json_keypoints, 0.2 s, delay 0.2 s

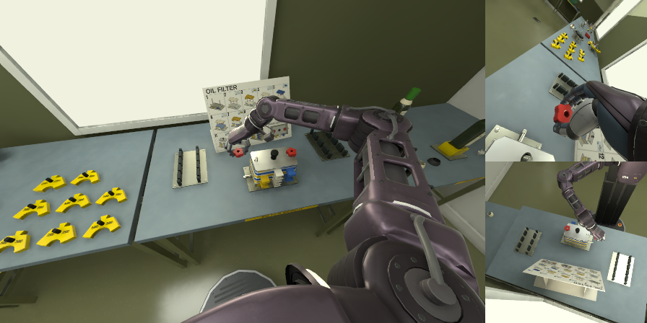R 513 -155 163, 1 -2 -100, 30 95 -2, 31, tips 12 17 104, 20 61 105, 4 62 105, -8 33 48, -18 33 44. Base. Head -20 50. Camera 124 -29 601, 60 -22 -77, -34 -94 0
{"arm": {"points": [511.7, -152.1, 282.9, 505.1, -179.1, 163.4, 520.7, -130.2, 162.5], "thumb": [11.8, 17.2, 104.3], "index": [20.3, 60.5, 105.0], "middle": [4.5, 62.0, 105.1], "ring": [-7.8, 33.4, 48.5], "little": [-17.7, 32.9, 43.9]}, "base": [0.0, 0.0, 0.000], "head": [-0.351, 0.873]}

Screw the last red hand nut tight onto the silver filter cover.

{"arm": {"points": [485.4, -214.7, 309.5, 478.3, -231.6, 189.5, 492.7, -197.9, 189.5], "thumb": [18.2, 58.3, 84.8], "index": [17.6, 38.7, 98.0], "middle": [4.3, 39.4, 96.1], "ring": [-8.8, 34.4, 47.6], "little": [-17.7, 33.9, 43.0]}}
